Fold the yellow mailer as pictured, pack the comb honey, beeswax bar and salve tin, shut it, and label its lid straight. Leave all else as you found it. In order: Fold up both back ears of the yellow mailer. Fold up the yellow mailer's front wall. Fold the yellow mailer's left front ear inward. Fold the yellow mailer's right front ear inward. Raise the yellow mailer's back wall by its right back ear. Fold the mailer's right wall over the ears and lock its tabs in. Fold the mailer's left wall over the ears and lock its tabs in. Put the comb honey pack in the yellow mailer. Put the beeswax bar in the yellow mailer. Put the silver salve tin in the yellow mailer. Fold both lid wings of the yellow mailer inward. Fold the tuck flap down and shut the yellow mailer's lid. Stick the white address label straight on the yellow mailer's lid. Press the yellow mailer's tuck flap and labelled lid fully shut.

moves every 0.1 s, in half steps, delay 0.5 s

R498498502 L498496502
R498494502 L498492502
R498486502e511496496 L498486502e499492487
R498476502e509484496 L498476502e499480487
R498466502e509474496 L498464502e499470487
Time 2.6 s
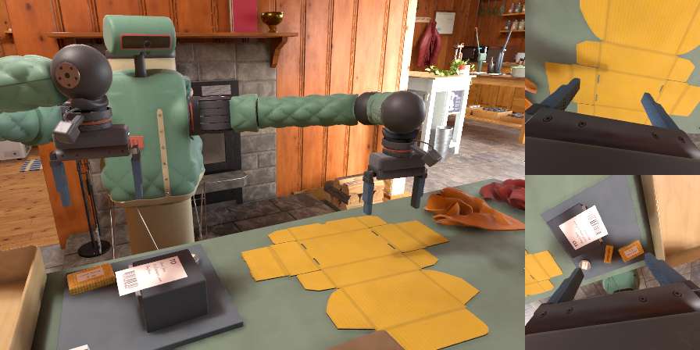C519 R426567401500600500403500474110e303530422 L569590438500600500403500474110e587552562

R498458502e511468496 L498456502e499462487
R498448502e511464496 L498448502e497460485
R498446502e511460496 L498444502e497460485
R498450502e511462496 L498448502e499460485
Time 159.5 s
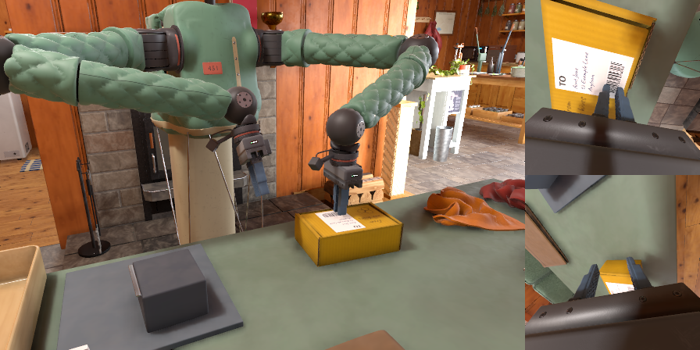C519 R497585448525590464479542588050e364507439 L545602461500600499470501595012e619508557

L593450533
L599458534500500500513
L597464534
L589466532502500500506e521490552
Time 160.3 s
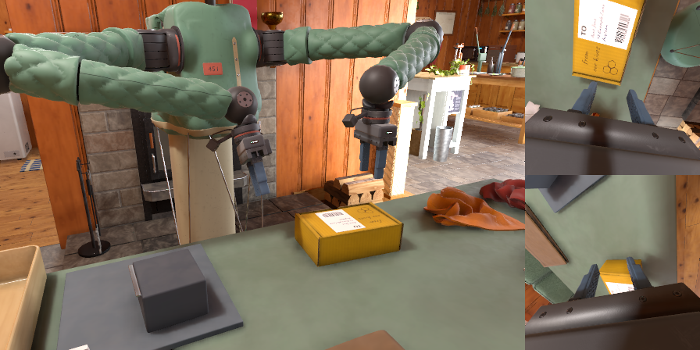C519 R497584448525590463479542588050e364507439 L567578468500600499470501595054e629496574

hold
hold
hold
hold
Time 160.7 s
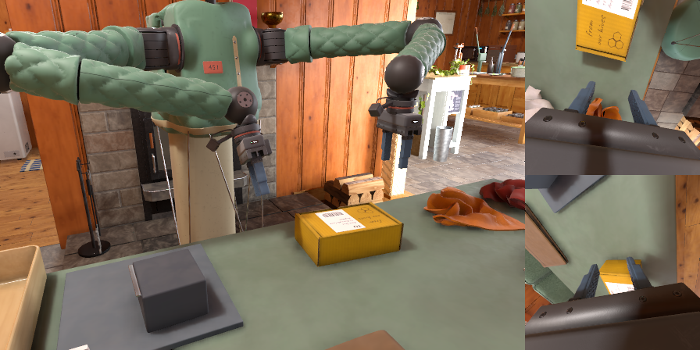C519 R497585448524590463479542588050e364506439 L581574472499600500470500595060e633494585

hold
hold
hold
hold
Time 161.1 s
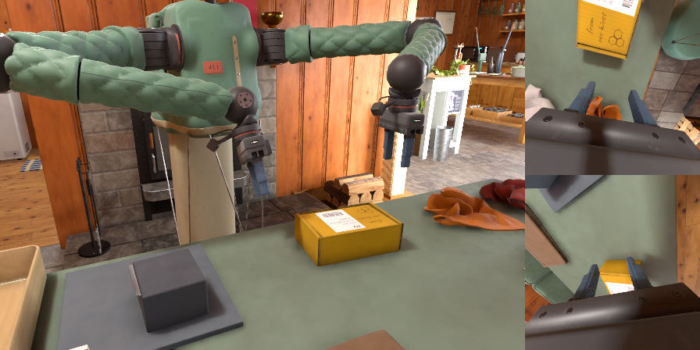C519 R497585448524590464479542588050e364506439 L581573472500600500470500595060e633494586

hold
hold
hold
hold
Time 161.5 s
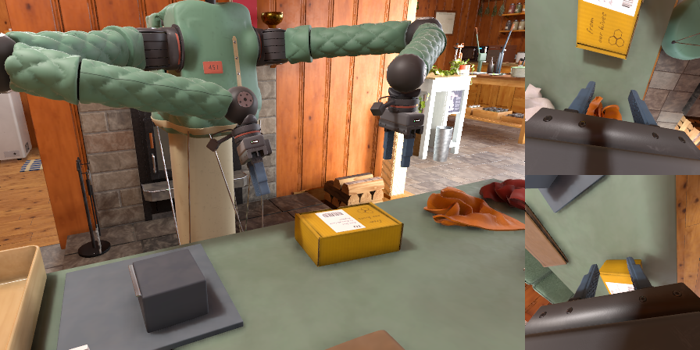C519 R497584448525590463479542588050e364506439 L581573472500600500470500595060e633494586

hold
hold
hold
hold
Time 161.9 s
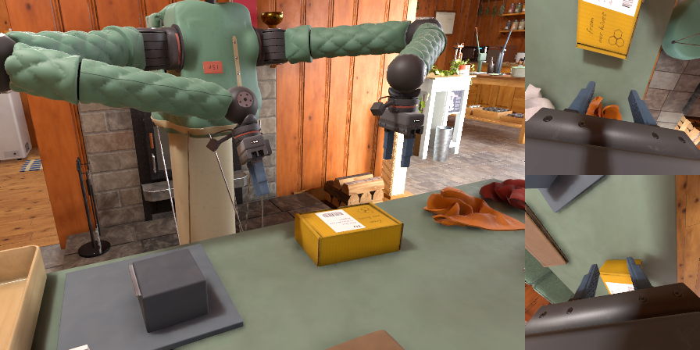C519 R497584448524590463479542588050e364506439 L581573472500600500470500595060e633494586

done
